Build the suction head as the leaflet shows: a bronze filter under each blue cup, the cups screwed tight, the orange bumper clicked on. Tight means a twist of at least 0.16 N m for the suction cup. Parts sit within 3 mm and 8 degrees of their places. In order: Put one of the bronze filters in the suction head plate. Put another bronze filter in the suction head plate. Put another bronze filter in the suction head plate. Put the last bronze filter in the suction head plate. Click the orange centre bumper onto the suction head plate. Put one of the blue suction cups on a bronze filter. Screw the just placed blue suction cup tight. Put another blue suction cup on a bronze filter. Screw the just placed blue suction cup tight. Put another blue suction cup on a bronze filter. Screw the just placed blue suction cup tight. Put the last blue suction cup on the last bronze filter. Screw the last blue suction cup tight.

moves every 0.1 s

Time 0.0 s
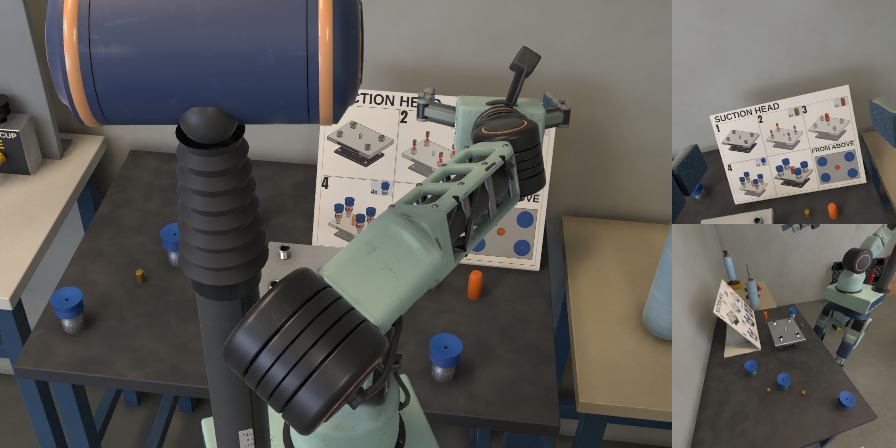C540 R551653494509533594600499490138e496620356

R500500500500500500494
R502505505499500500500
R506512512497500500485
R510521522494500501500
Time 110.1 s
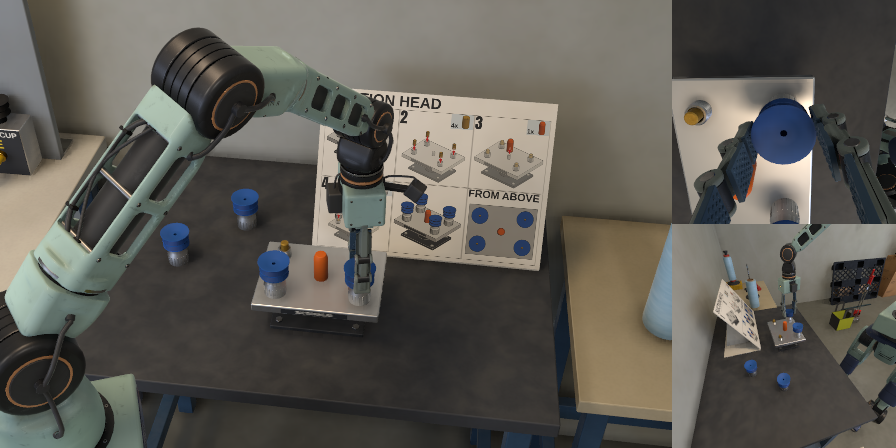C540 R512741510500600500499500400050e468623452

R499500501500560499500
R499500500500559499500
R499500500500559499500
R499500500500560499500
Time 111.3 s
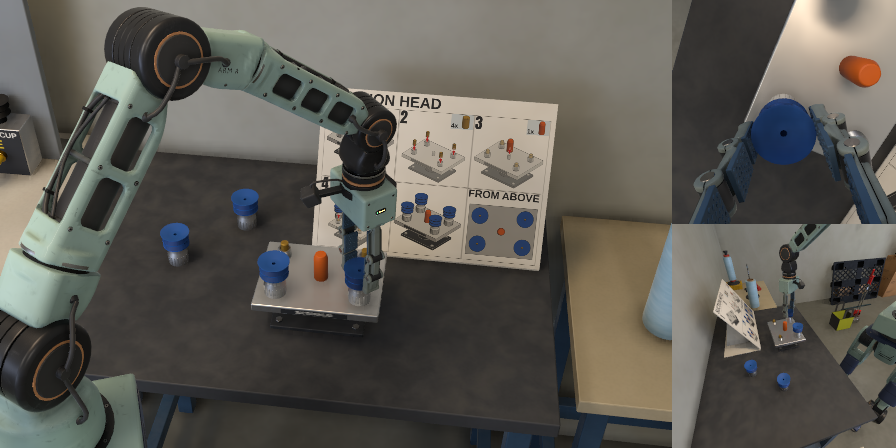C540 R512742511499600501458498591050e452623468

R499499499498559499500
R499499499498559499500
R499499500498559499500
R499499500498558499500
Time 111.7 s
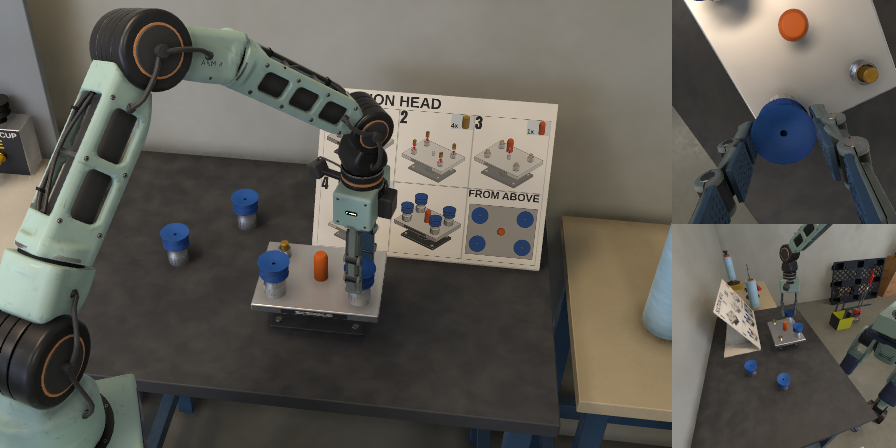C540 R512742511500600501545499589050e446625474

R499499500498558500500
R499499500499559500500
R499499500499559500500
R499499500499558500500
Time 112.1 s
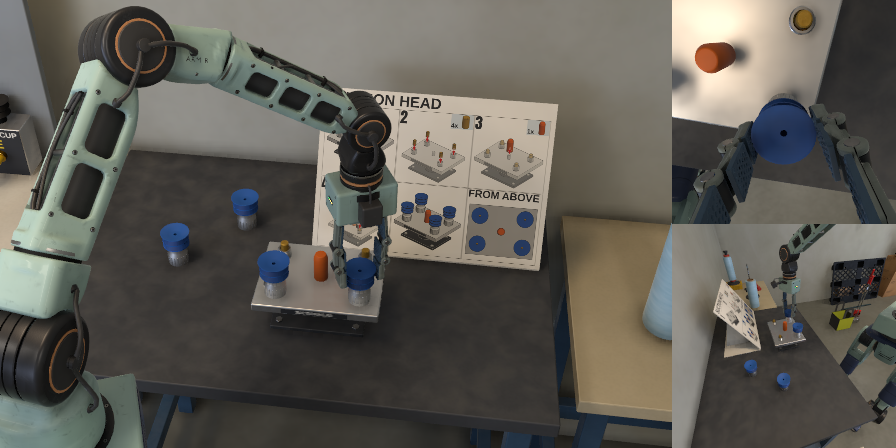C540 R512742510501600500595499531050e441628481

R499498500500558500500
R500498500500559500500
R500498500500559499500
R500498500500546499500
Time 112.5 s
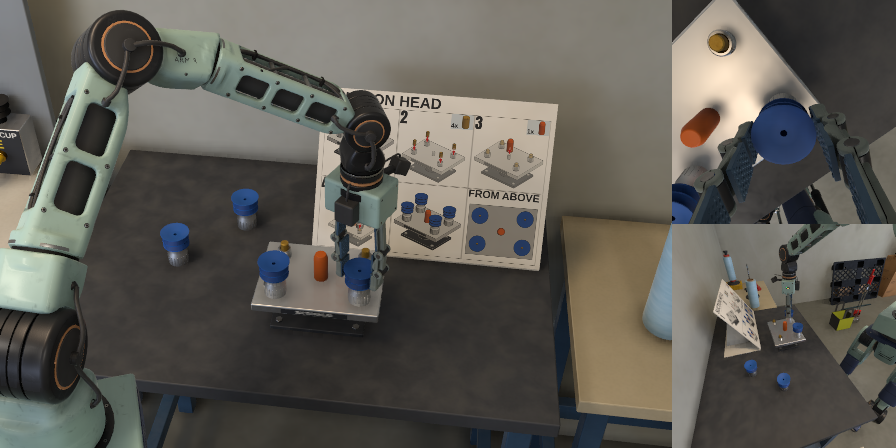C540 R512742510500600500579500438050e436634487

R500498500500522499500
hold
hold
R500498500500500500515
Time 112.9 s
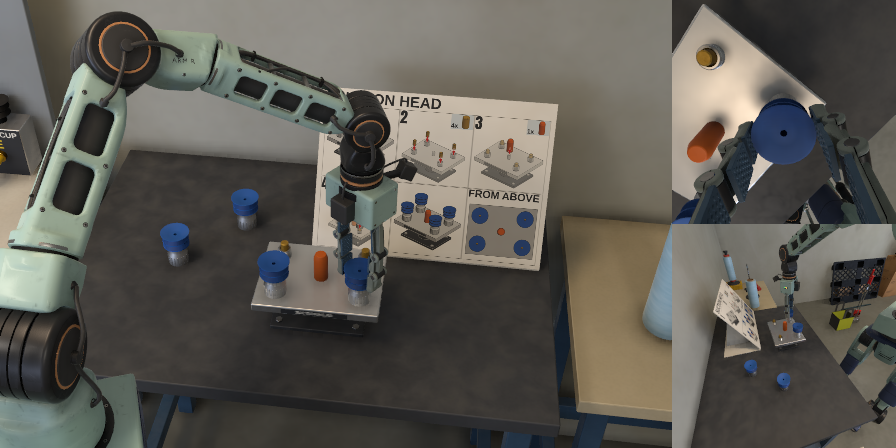C540 R512742511500600500572500430050e435635488

R500498500500500500511
hold
hold
R500501500499495499500
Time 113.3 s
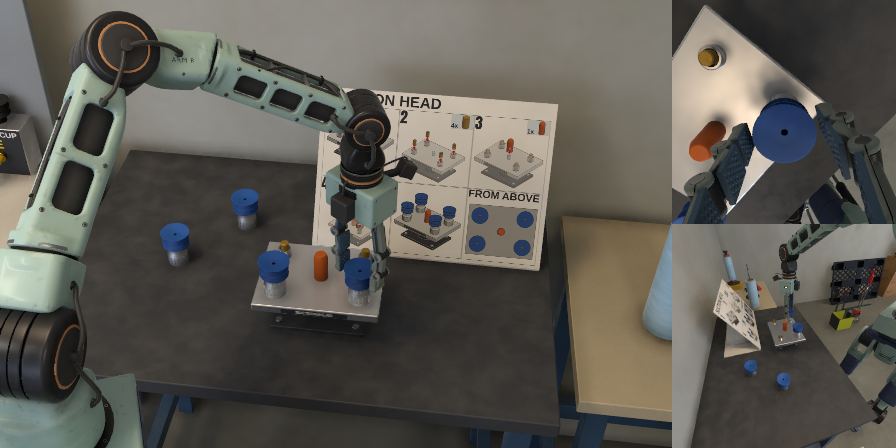C540 R512742511500600500572500430061e435635488

R500501500499475500500
R500500500500453501500
R501500499500443501500
R500500499500442501500
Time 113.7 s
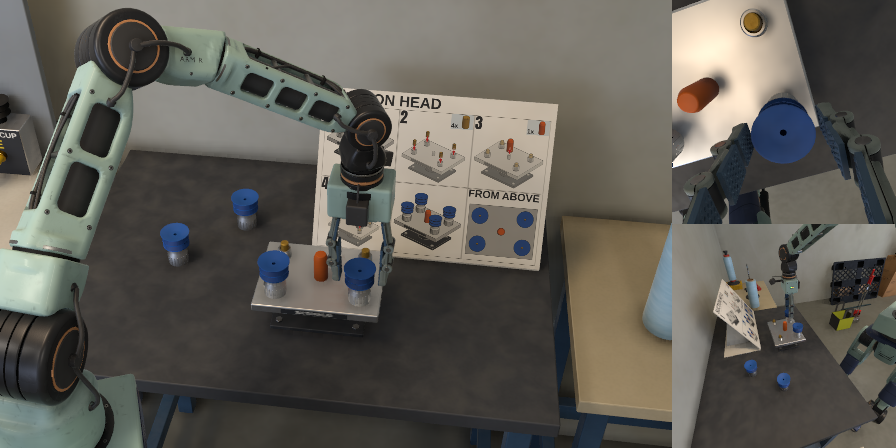C540 R512742510500600500600500494061e438631484

R499500500500441501500
R500500500500442501500
R500500500500442500500
R500500500500441501500
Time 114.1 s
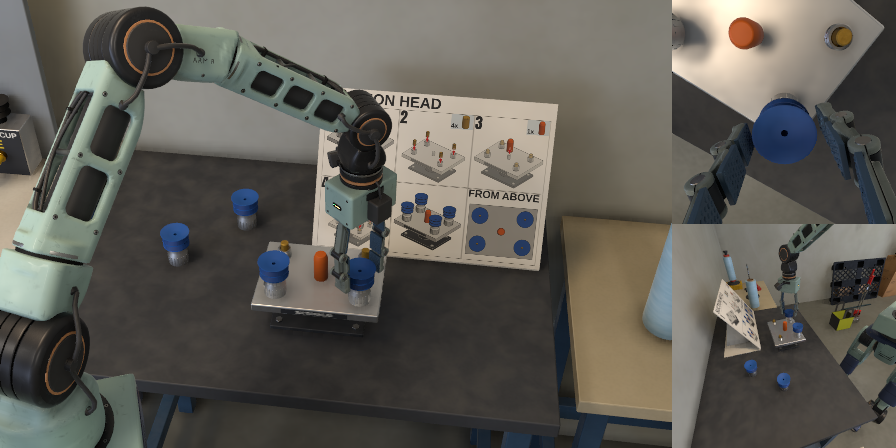C540 R512742511501600500575500566061e443627478

R499500500500442501500
R500500501500441501500
R500500500500441501500
R500500500500442501500
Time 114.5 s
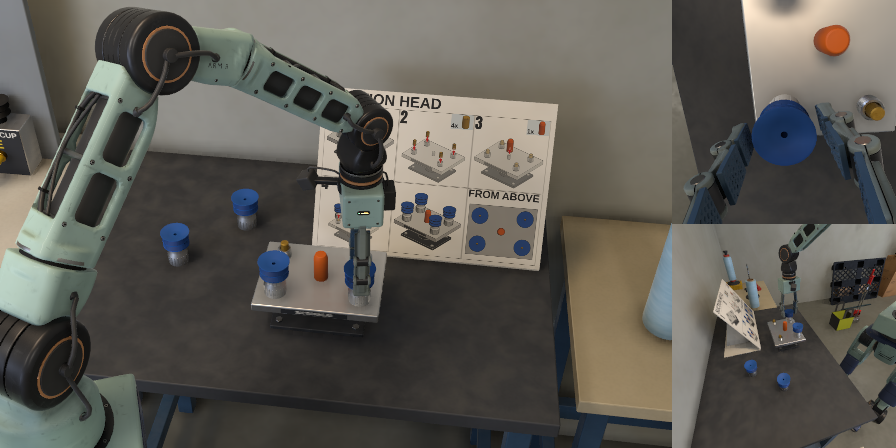C540 R512742511500600500495500600061e449624472

R500500500500442501500
R500500500500442501500
R500500500500442501500
R500500500500442501500
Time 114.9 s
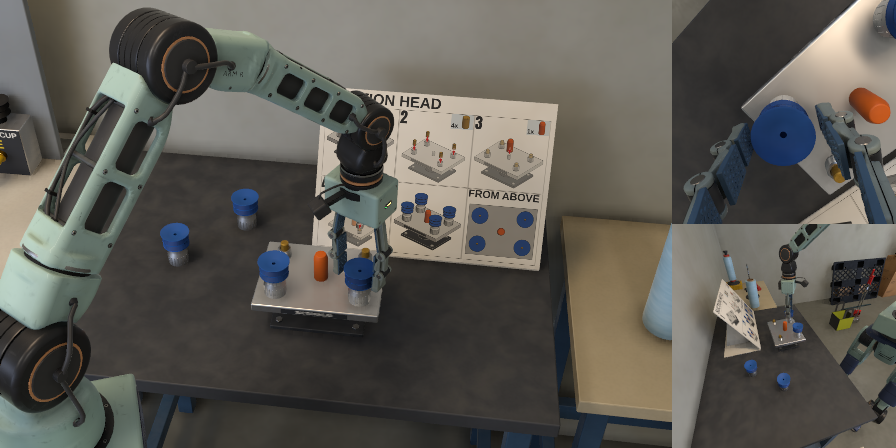C540 R512742511500600500413500549061e454622466

R500500500500442501500
R500500500500441501500
R500500500500441500500
R500500500500442500500
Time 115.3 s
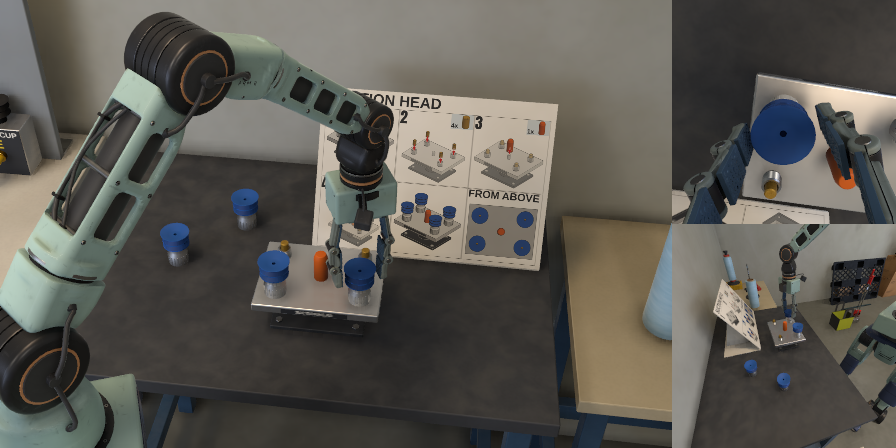C540 R512742510501600500408500462061e460622461

R499500500500442501500
R500501500500442501500
R500501500500441501500
R499500500500442501500
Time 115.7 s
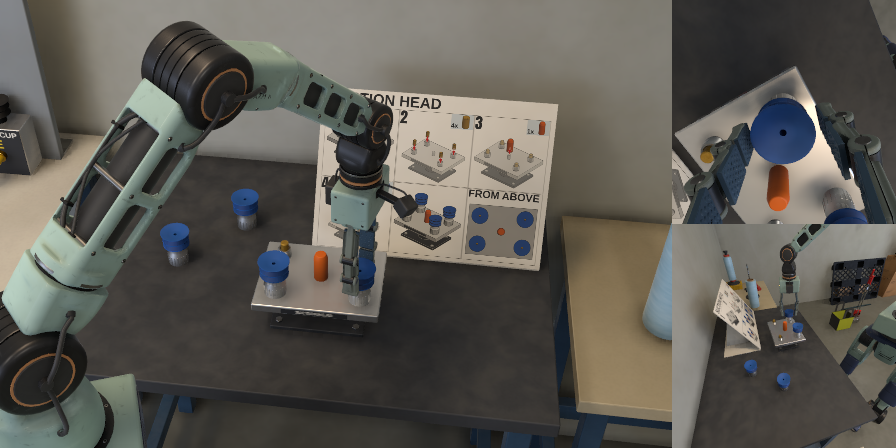C540 R512742510500600500472500404061e465622455

R500500500500442501500
R500500500500442501500
R500500501500442501500
R500500501500445500460
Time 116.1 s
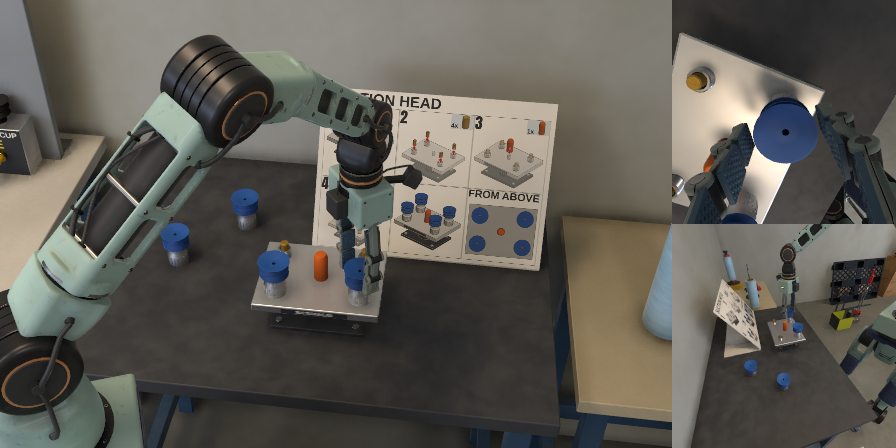C540 R512742511500600499548499412061e471624450

R500500500500466500460
R500500499500489501460
R500500500501499501460
R499500501501501500490
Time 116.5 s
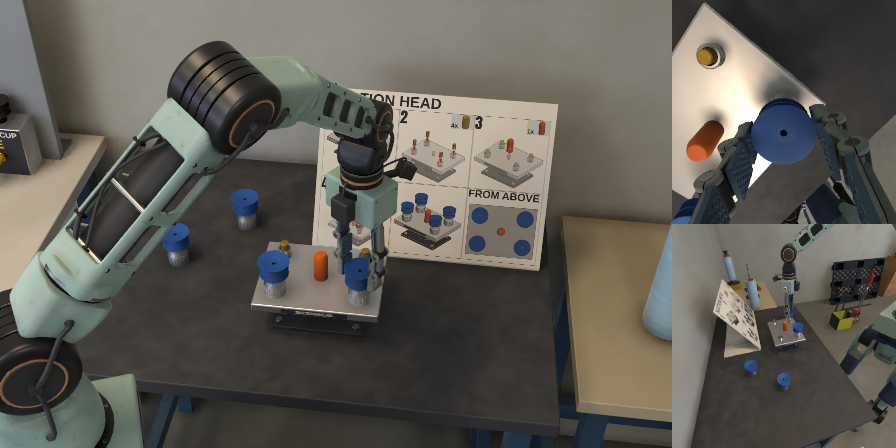C540 R512742510501600500572499431050e473624448

R499500501500501500490
R499500501500504500490
R499501501500524500500
R499501501500546500500
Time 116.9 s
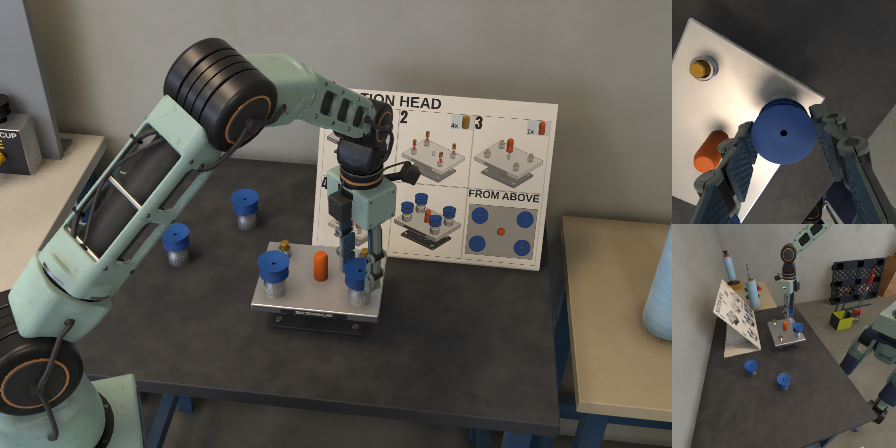C540 R512742510500600500552499415050e472624449

R499501501500557499500
R499501501500558499500
R499500501500558499500
R499500500500558499500
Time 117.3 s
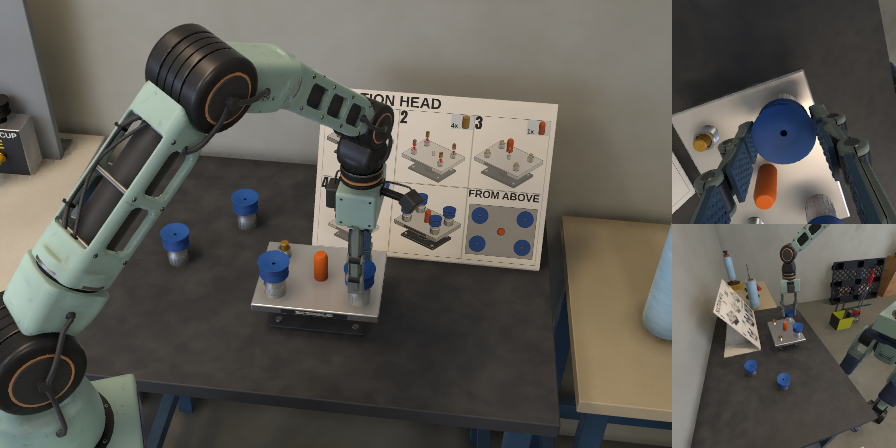C540 R512742510500600500468500405050e466622454

R499500500500557499500
R499500500500558499500
R499500500500558499500
R499500500500557499500
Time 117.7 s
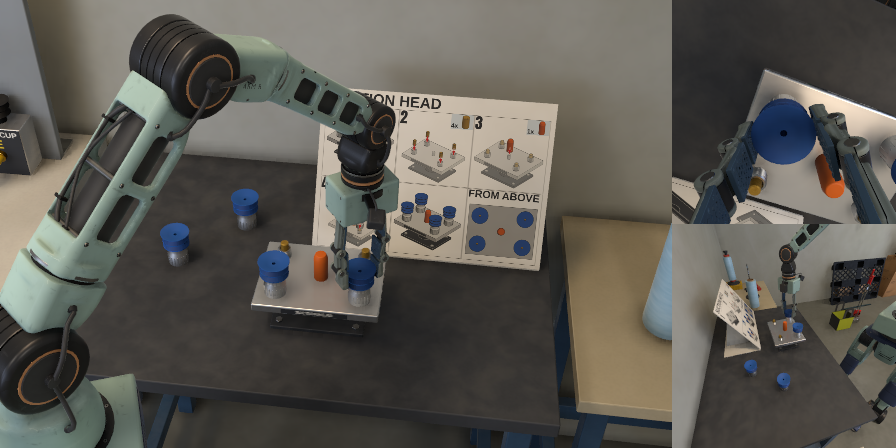C540 R512742511500600500407499463050e461622460

R499500500500558499500
R499500500500559498500
R499500499500558498500
R499500499499558498500
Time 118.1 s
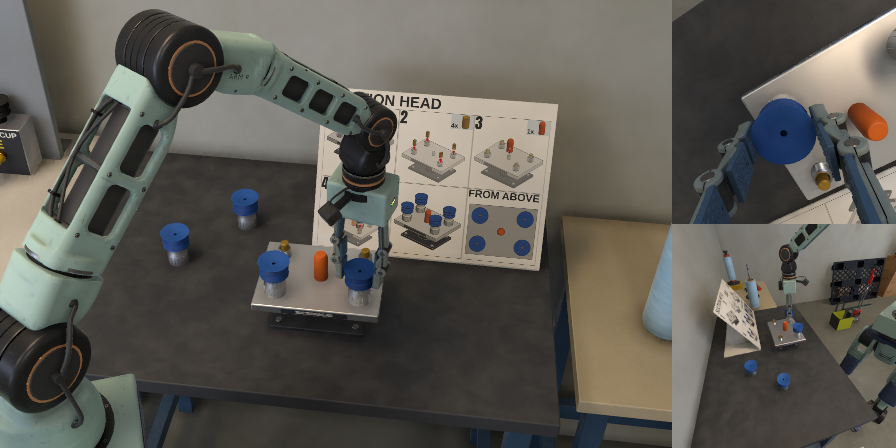C540 R512742511499600501408499539050e456622465

R499500499499557498500
R499500499499557498500
R499500499498558498500
R499500499498557499500
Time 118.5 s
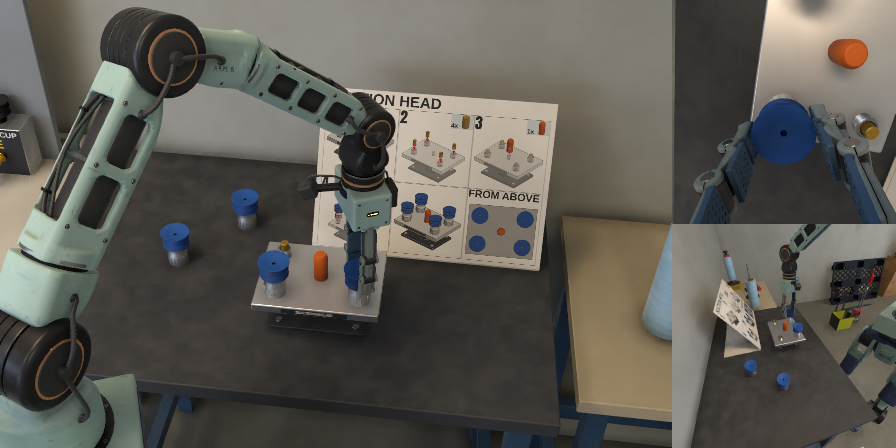C540 R512742511500600501482499598050e451623470

R499499500498558499500
R499499500498558499500
R499499500498558499500
R499499500499557500500
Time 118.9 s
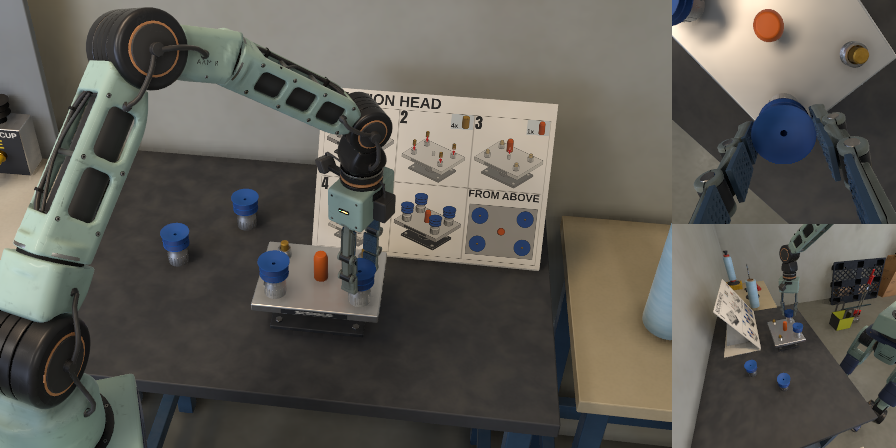C540 R512742511501600501556499583050e445626476

R499499500499557500500
R499499500499556500500
R499499500499557500500
R499499500500556500500
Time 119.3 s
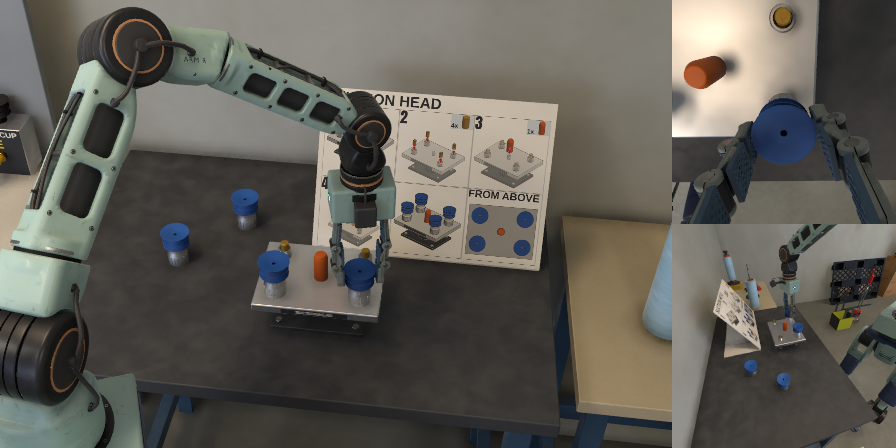C540 R512742510500600500600500501050e440630482

R500499500500549500500
R500498500500540500500
R500498500500531499500
R500498500500523499500
